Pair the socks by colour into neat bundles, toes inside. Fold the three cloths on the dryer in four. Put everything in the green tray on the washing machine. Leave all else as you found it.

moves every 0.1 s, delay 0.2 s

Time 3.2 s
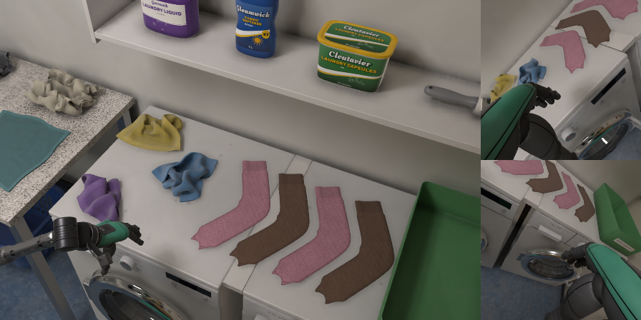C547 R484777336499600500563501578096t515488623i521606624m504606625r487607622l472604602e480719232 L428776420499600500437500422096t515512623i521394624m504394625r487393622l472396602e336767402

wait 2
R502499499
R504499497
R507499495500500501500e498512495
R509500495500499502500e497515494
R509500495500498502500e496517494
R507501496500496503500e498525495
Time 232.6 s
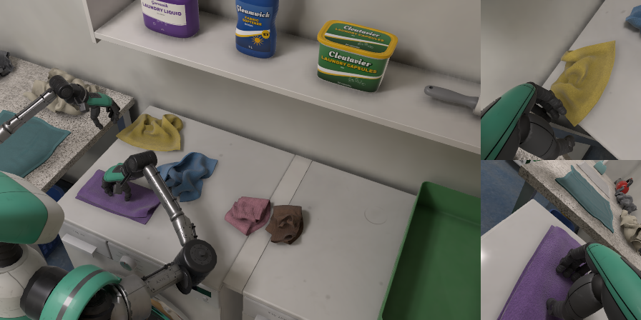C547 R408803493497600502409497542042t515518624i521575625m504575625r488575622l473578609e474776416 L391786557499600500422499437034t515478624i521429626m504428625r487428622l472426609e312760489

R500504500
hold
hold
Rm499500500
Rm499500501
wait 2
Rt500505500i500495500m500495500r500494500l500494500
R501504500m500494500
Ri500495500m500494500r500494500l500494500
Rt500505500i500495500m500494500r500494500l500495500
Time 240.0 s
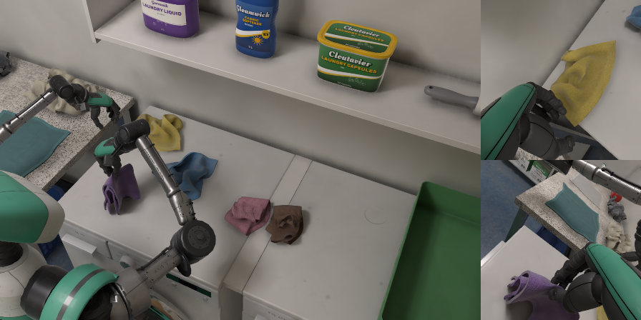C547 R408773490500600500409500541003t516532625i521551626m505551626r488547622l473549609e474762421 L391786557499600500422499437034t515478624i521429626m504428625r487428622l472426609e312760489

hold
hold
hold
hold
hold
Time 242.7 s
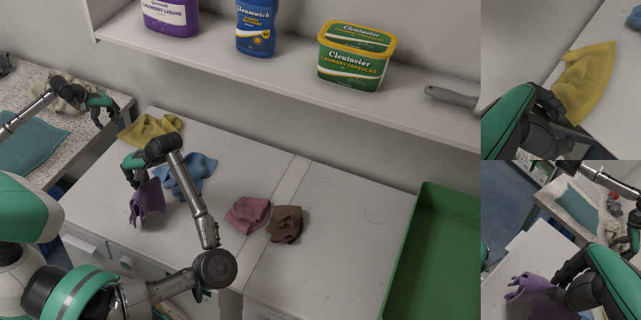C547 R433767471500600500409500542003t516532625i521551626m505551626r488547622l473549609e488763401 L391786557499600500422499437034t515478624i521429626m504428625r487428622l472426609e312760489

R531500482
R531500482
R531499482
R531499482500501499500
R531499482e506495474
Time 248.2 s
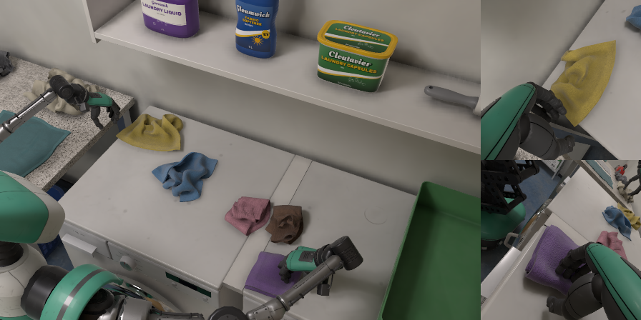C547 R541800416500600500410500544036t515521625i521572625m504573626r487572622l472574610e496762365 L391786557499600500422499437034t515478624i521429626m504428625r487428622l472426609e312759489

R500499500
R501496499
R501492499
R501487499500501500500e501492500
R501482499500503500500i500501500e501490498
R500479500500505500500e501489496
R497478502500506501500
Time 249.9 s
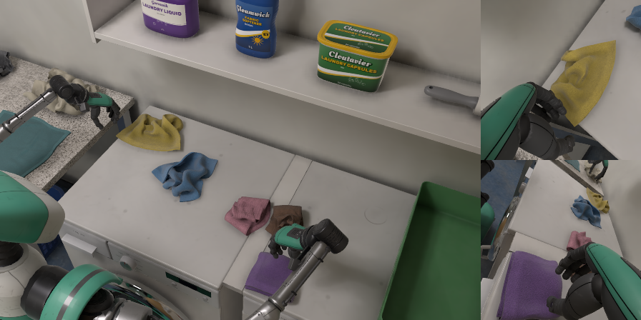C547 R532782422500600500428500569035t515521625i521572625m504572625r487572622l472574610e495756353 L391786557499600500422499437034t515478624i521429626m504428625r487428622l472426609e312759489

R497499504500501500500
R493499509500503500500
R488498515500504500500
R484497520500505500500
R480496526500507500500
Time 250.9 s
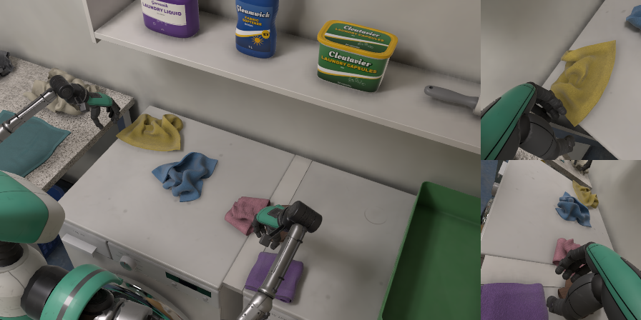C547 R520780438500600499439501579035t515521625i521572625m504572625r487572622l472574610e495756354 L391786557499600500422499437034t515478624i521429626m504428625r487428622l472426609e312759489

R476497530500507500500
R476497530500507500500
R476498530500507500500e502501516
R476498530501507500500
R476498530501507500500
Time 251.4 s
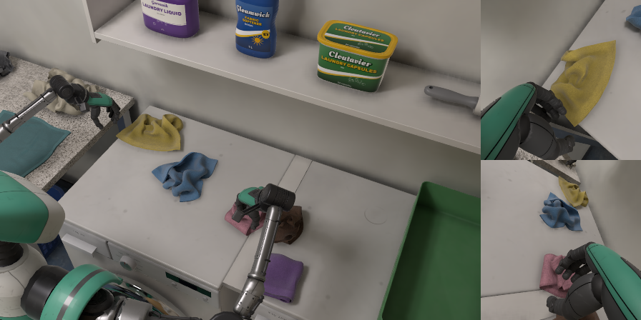C547 R507779453500600499449501586035t515521625i521572625m504572625r487572622l472574610e496759360 L391786557499600500422499437034t515478624i521429626m504428625r487428622l472426609e312759489

R476499530501507500500
R476499530500507500500
R475499529500506500500
R475499529500506500500
R475500529501506500500
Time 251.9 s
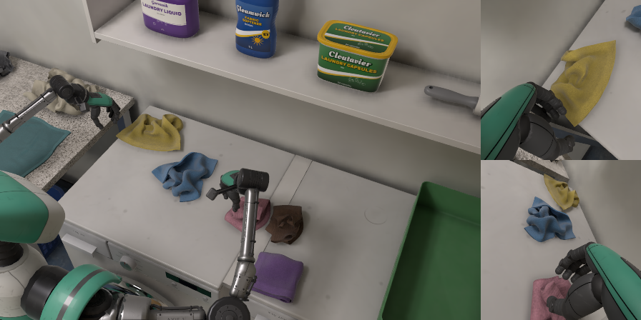C547 R495778468500600500460500592035t515521625i521572625m504572625r487572622l472574610e496760370 L391786557499600500422499437034t515478624i521429626m504428625r487428622l472426609e312759489

R475500529501506500500
R475499529500506500500
R475499529500506500500
R475500530500506500500
R475500529500506500500e493497526
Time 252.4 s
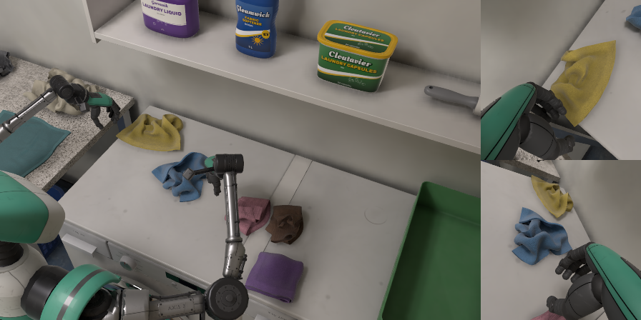C547 R482778483500600500470500595035t515521625i521572625m504572625r487572622l472574610e495762383 L391786557499600500422499437034t515478624i521429626m504428625r487428622l472426609e312759489

R474500529500505500500
R474499529501505500500
R474499528501505500500
R477499526501505499500
R480500522500504499500
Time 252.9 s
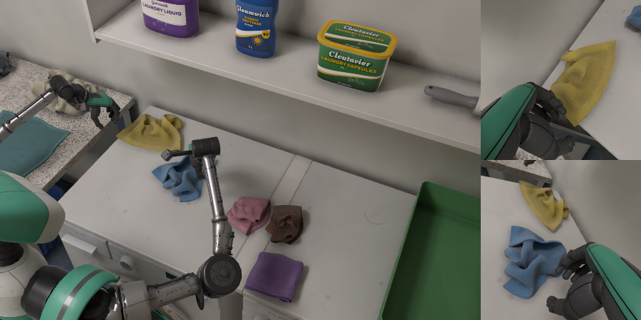C547 R470778498500600500479500598035t515521625i521572625m504572625r487572622l472574610e491761397 L391786557499600500422499437034t515478624i521429626m504428625r487428622l472426609e312759489

R485500517500503500500
R489500512500502500500
R494499506501501500500
hold
hold
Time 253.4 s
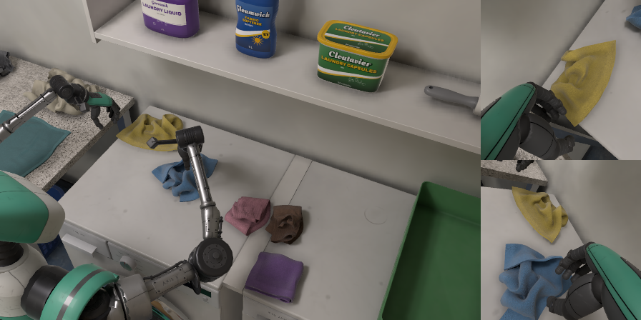C547 R461778507500600499485501599035t515521625i521572625m504572625r487572622l472574610e485761407 L391786557499600500422499437034t515478624i521429626m504428625r487428622l472426609e312759489

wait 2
L500499500
R500498500 L500498500
Re502502502 Le499504502
R500498499e503506504 L500498499e498509504
Re504512505 L499500499500500500500e498514506
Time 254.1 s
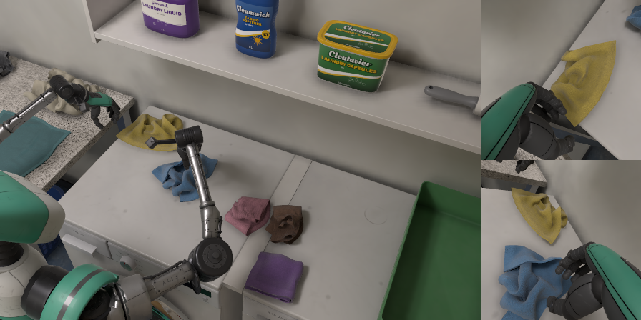C547 R461778507500600500485500599035t515521625i521572625m504572625r487572622l472574610e485760408 L391785557499600500422499437034t515478624i521429626m504428625r487428622l472426609e312759489

Re503512507 Le499514506
Re503514509 Le501516507
R499497499e504515510 Le501516508
Re504517511 Le502517509
R500499500e504516511 L500499500e502518509
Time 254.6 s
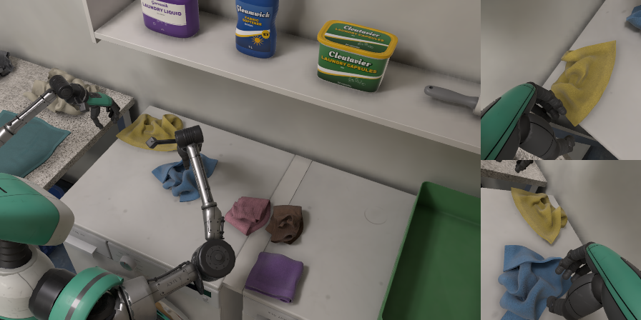C547 R461778507500600500485500599035t515521625i521572625m504572625r487572622l472574610e487766410 L391785557500600500422500437034t515478624i521429626m504428625r487428622l472426609e311765492

Re503515510 Le503516508
R499499499e502512509 L500499499e503514507
R499499499e501510508 L500499499e503511505
Re501508506 Le502509504
R500500500
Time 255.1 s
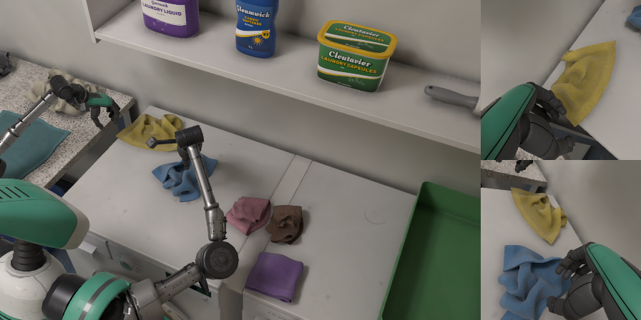C547 R461778508500600500485500599035t515521625i521572625m504572625r487572622l472574610e489774416 L391786558500600500422500437034t515478624i521429626m504428625r487428622l472426609e313774496

hold
hold
hold
hold
hold
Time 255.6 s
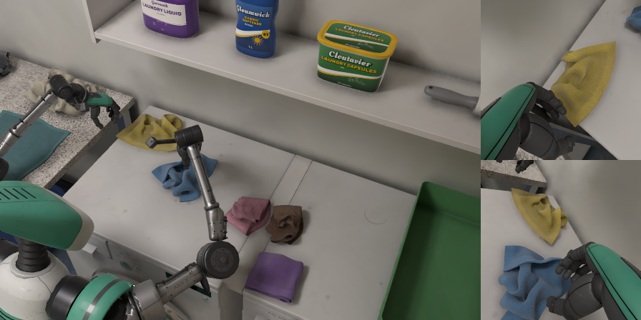C547 R461778507500600500485500599035t515521625i521572625m504572625r487572622l472574610e489776417 L391785557500600500422500437034t515478624i521429626m504428625r487428622l472426609e313776497

R499502504t500501500i500499500 L501502501
R497502508500501500500 L502502501500499500500
R494503513 L503503502500498500500
R493504517500502500500 L504504503500498500500
R491506522500502500500 L505505503500498500500
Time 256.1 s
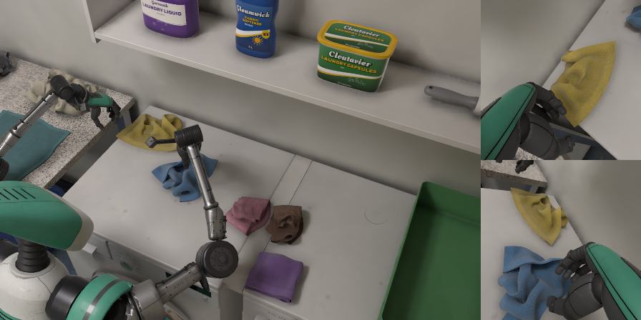C547 R461779509500600500485500599034t515522625i521571625m504572625r487572622l472574610e488776418 L392786558500600500422500437034t515478624i521429626m504428625r487428622l472426609e314776497

R491507525500503500500 L506505504500497500500
R490508526 L507505504500497500500
R490507526500503500500 L507505504500497500500
R490507526 L507505504500497499500
R490507526501503500500 L507506504500497499500
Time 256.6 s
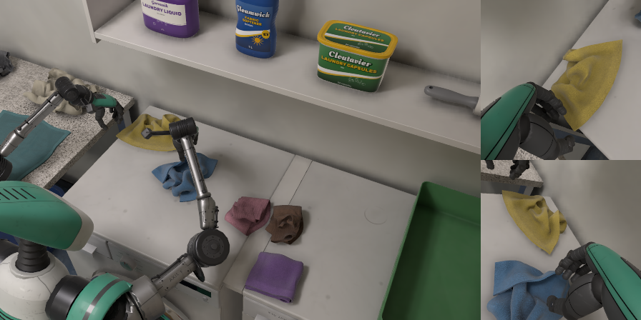C547 R457782520500600500489500599034t515522625i521571625m504572625r487572622l472574610e482775426 L394788560500600500425500433034t515478624i521429626m504428625r487428622l472426609e316776497

R489507526501502500500 L506506504500497500500
R490507525501503500500 L506505504500497500500
R490507525 L506504504500496500500
R490507525500503500500 L507505504500497500500
R490506523 L507505504500497500500
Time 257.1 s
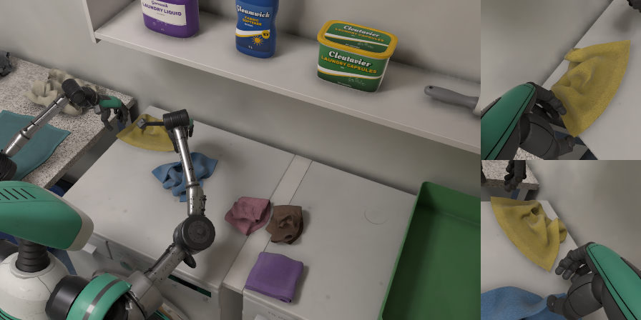C547 R451785533500600500493500600034t515522625i521571625m504572625r487572622l472574610e472773435 L398791562500600500429500430034t515478624i521429626m504428625r487428622l472426609e319777498

R492505520500502500500 L505504504
R495504515501502499500 L503503502500498500500
R496502511 L503502501
hold
R499500502
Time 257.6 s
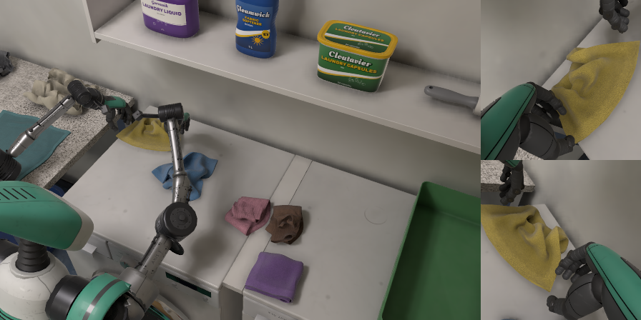C547 R447788545500600499497501600034t515522625i521571625m504572625r487572622l472574610e459769443 L401794564500600499433500426034t515478624i521429626m504428625r487428622l472426609e322777498

R500500500
hold
hold
R500501502 L500500501500499500500
R500503505 L501501502500498500500
R499506508500501501500 L503503504501497500500
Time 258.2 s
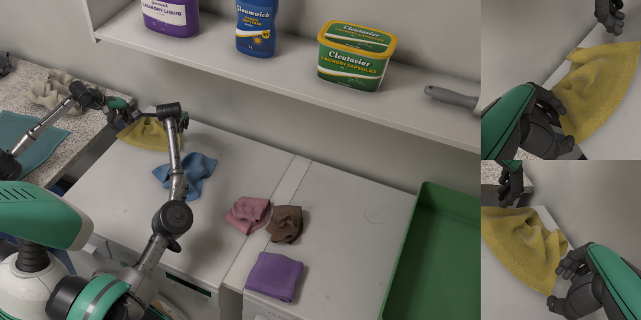C547 R447789546500600500497500600034t515522625i521571625m504572625r487572622l472574610e458769443 L401794564500600500433500426034t515478624i521429626m504428625r487428622l472426609e322777498

R498509510 L504504505501496500500
R499512510501501500500 L504506505501496499500
R499514510 L503507503501497499500
R500516508502501500500 L502509502501498499500
R500515506 L501510501502498499500
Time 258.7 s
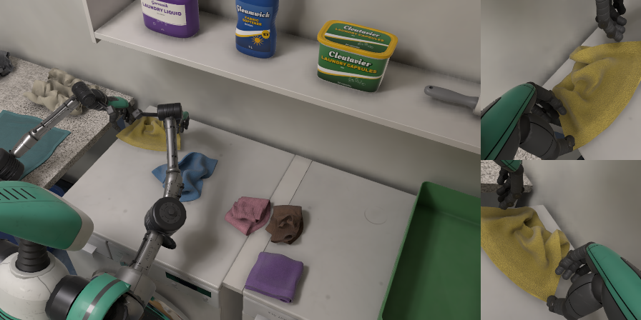C547 R446792550499600500498500600034t515522625i521571625m504572625r487572622l472574610e453768445 L402796566500600500437501423034t515478624i521429626m504428625r487428622l472426609e324778498

R500515503502500500500 L500510500
R500513501502500500500 L500509500501500499500
R500511500502500500500 L500507500501500499500
R500507500 L500506500501500499500
R500504499
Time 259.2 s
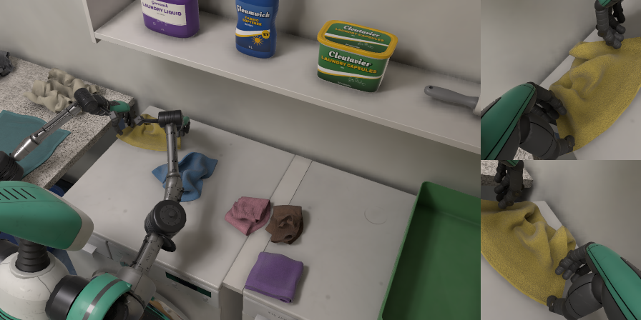C547 R446800552499600503499497600034t515522625i521571625m504572625r487572622l472574610e453773445 L403801567502600503439503421034t515478624i521429626m504428625r487428622l472426609e323781498

R500501499
L500499499
hold
hold
R500502500 L500502500
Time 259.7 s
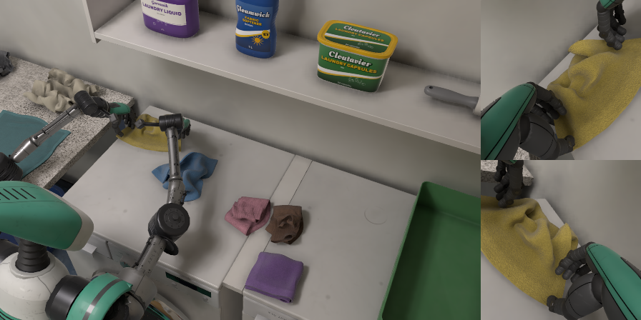C547 R446802552499600504499496600034t515522625i521571625m504572625r487572622l472574610e455775445 L403802567503600504439505421034t515478624i521429626m504428625r487428622l472426609e322782498

R500506500 L500506500
R500509500 L500509500
R500509500 L500509500
R500509500 L500508500
R500508501 L500508500
R501507502t501498500
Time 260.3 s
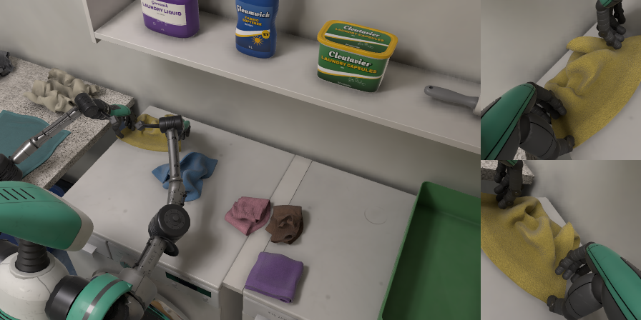C547 R446804552499600504499496600033t514523624i521571625m504572625r487572622l472574610e455776445 L403804567503600504439505421033t515477624i521429626m504428625r487428622l472426609e321783498

R501506502 Lt501502501
Lt501503501m500501500
Rt502497501
R501505502 L500506502t501504501i501500500
Lt502504501
Rt502496501i500501500
